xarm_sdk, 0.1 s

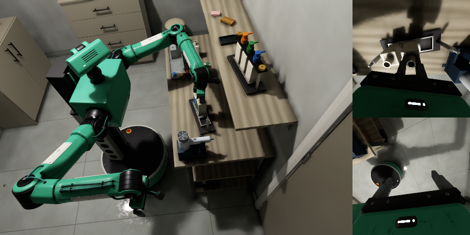R 403 -565 330, 0 0 -100, 0 -100 0, 110. L 597 80 174, 0 -1 -100, 0 -100 1, 23. Base. Camera 650 -773 1250, -15 55 -82, 99 11 -10
right.set_servo_cartesian([403.4, -565.2, 330.3, -179.9, 0.1, 0.0])
right.set_gripper_position(850)
left.set_servo_cartesian([596.8, 80.4, 174.4, 179.7, -0.2, -0.1])
left.set_gripper_position(180)
base.move(0.0, 0.0, 0.0)

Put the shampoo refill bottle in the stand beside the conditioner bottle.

right.set_servo_cartesian([403.1, -565.1, 330.5, -179.9, 0.0, 0.0])
left.set_servo_cartesian([596.9, 80.0, 162.5, 179.6, -0.2, -0.1])
left.set_gripper_position(134)
base.move(-0.1, 0.1, 0.0)
